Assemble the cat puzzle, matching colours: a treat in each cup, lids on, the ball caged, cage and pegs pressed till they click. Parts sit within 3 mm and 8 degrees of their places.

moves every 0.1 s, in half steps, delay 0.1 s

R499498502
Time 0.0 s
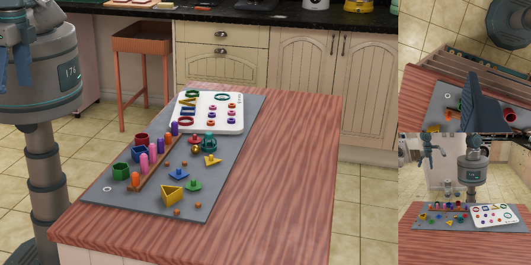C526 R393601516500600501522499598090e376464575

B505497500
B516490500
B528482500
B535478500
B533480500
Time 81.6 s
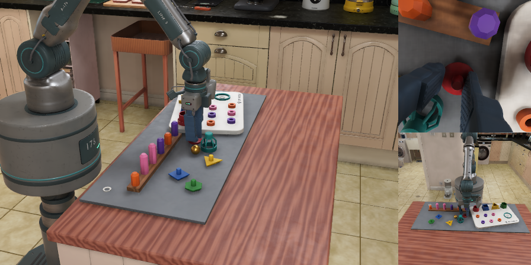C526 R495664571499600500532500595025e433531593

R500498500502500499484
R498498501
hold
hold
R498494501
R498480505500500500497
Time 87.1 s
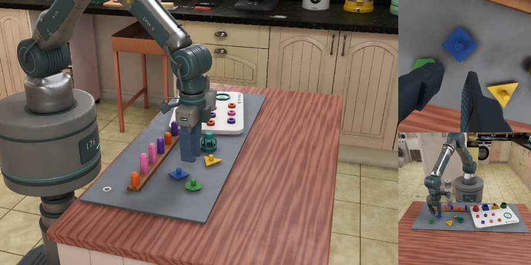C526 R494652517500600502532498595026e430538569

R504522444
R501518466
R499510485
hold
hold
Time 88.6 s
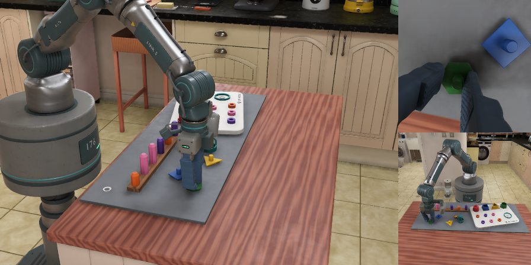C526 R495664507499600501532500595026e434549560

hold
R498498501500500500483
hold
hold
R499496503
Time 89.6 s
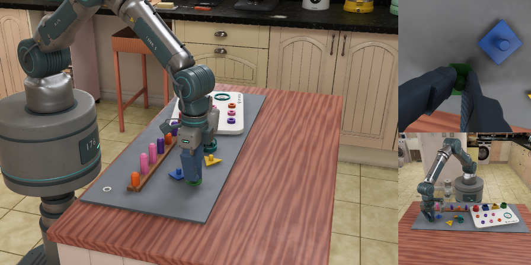C526 R495659508499600501533499595012e433547561

R495446601
R495460614
R497474620502500499500
R497478620
R495482620
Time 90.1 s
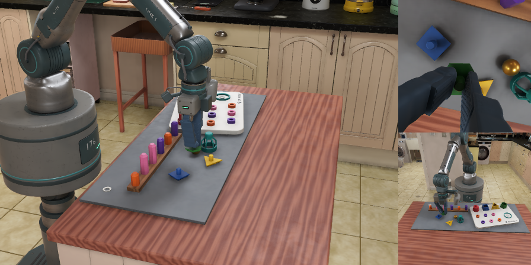C526 R495649534500600500533500595012e428533576

R496484622
R496484622504500501500
R496484620
R496484620
R496484620502500499500
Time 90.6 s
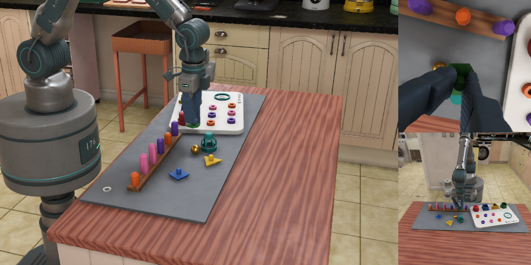C526 R494645564500600501533499595012e424525591

R496484620
R496484620504502499500
R496484620
R496484620
R497484620
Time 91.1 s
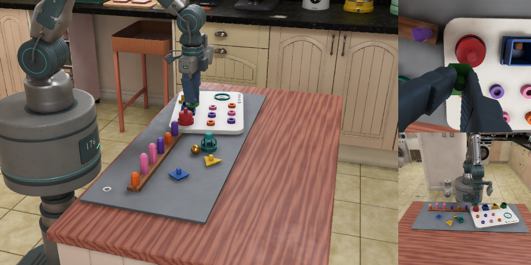C526 R493642594500600502533498594012e419520604

R497486620
R496484618504500499500
R496484618
R496484618
R497488620
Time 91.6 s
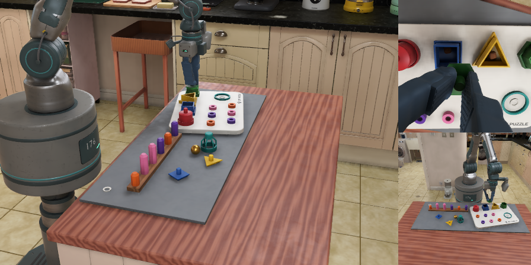C526 R492639623501600502534497594012e415518615

R497496620504500501500
R497506616
R498526599
R498540577
R500544547
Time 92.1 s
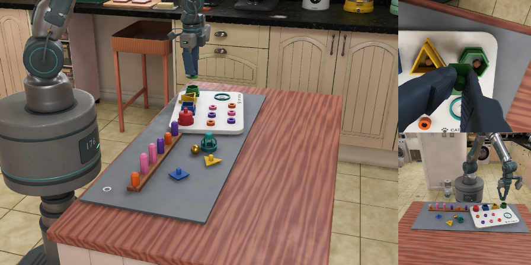C526 R491641651500600503534497594012e417520626

R499536522
R499520503
R497506499
hold
hold
hold
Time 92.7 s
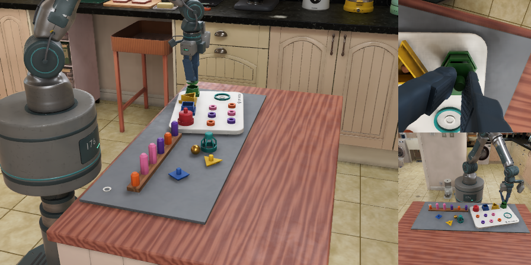C526 R491648656501600504534496594012e422522630

R499510498502500499500
R497520499
R497522499501500497500
R497514499
R497508497
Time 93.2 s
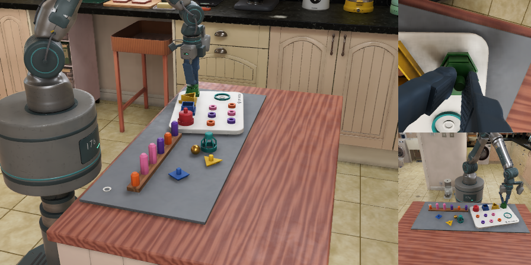C526 R492652656501600505533495594012e423523630

R497504499500500500510
hold
hold
hold
hold
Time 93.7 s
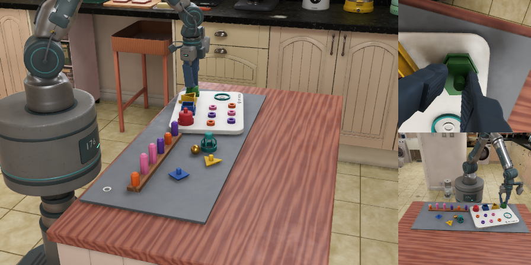C526 R492653656502600505533495594022e424524630

R497492499
R498482501
R499468496
R498458484
R496452453
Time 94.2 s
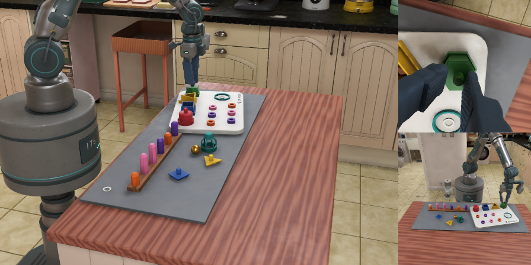C526 R492649655502600505533495594022e422523630

R495456421
R492468396
R493484388498500501500
R492496384
R492502384496500501504
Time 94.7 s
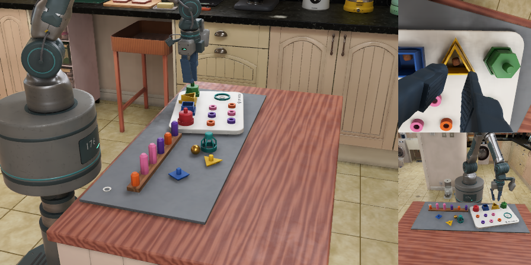C526 R491641634501600505533495594022e416518621

R491504382
R491506382
R491508382
R492508384496500501500
R494506383
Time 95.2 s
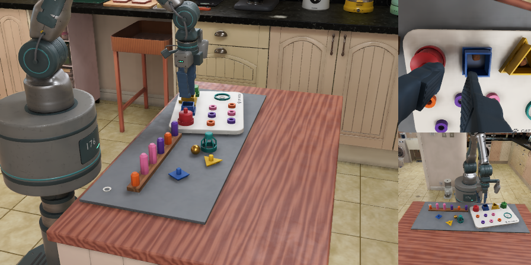C526 R489643605501600505534495594026e415518610

R494506383
R492506384496500499500
R492506384
R494506385
R494506383496500501500
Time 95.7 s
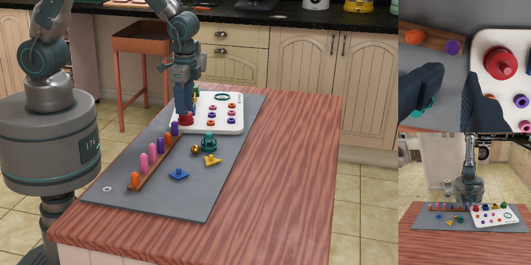C526 R488645576501600503534497594026e417520599

R494506383
R493506386
R493508386
R493508386496500501500
R493512386
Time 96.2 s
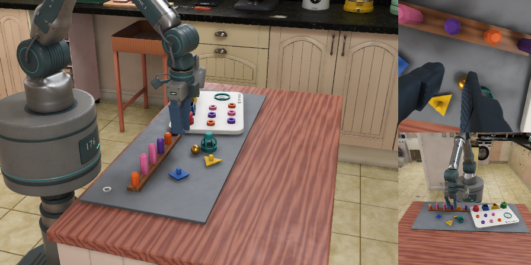C526 R486647547500600503534497594026e421525586

R493518392
R495526404496500499500
R495532421
R497534450
R497530475
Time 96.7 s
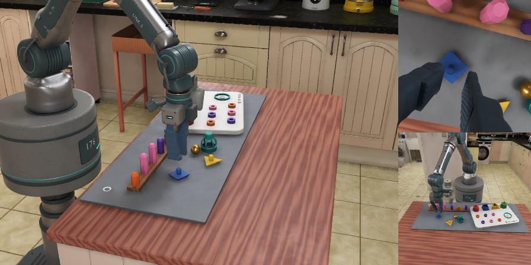C526 R485653523500600501533499594026e425533572

R500518494
hold
hold
hold
hold
hold
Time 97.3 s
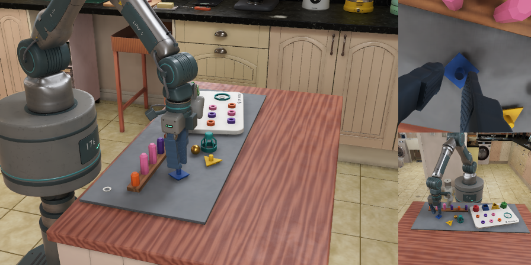C526 R485657521500600500533500594026e426536569

R499496504
hold
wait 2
R499514503
R497530503
R497534503
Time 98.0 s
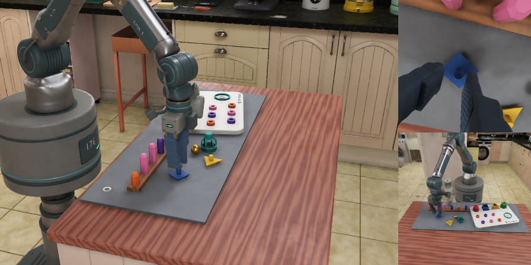C526 R485658521500600500533500594026e427536569

R499522503
R499512503
hold
hold
R499498503500500500483
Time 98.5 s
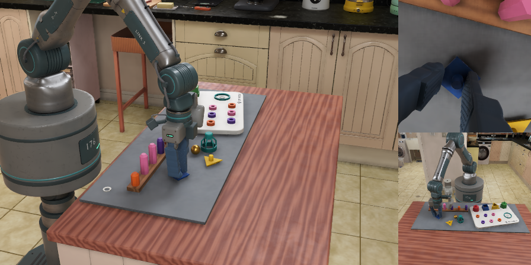C526 R485664521500600500533500594026e429539567

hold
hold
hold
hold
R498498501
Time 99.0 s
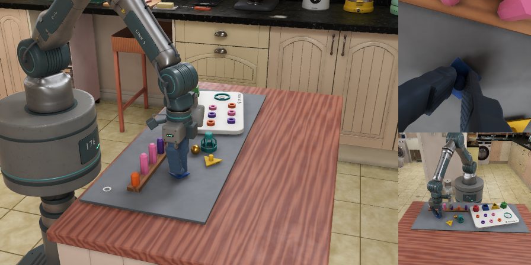C526 R485664521500600501533499594012e429539567

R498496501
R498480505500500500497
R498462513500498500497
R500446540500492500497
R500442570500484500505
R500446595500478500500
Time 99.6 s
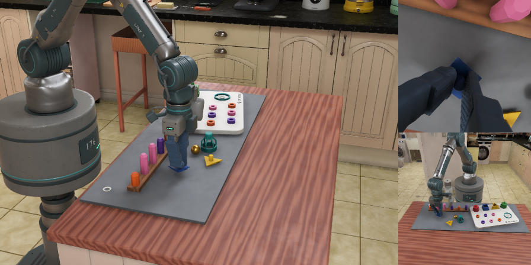C526 R485658524500600501532499595013e427535570

R501456606502476499500
R502470611504476501500
R501476612504476501500
R501478613504474501500
R502476613502474500500
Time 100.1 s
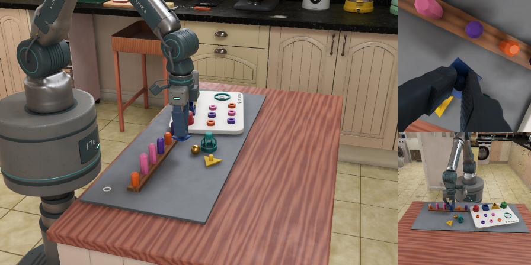C526 R486648549499600501512499599012e421525586

R501478612502474500500
R502478614504474500500
R501478614504474500500
R502478612504474500500
R500478613504474500500
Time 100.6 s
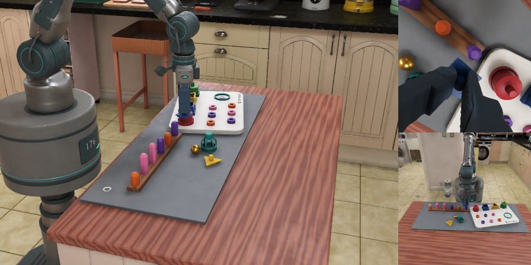C526 R486643577499600503489497599012e417520599

R501482613504474501500
R502488613504476501500
R502498610504476499500
R502514594504478499500
R500528576503482499500
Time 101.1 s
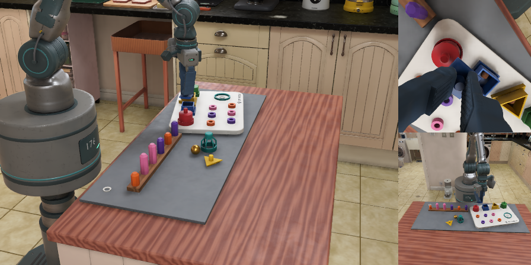C526 R487640605497600504468496595012e414517609

R500536545502490501500
R500532522
R498518504
R497506501
hold
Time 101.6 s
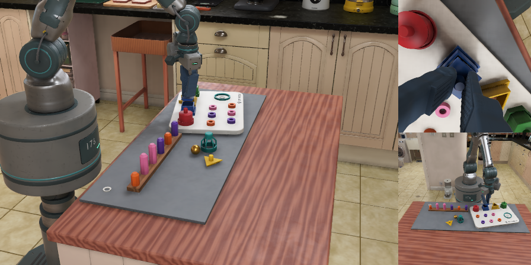C526 R487648616497600505460495591012e419519613

R498498499
hold
hold
hold
R497498497
hold
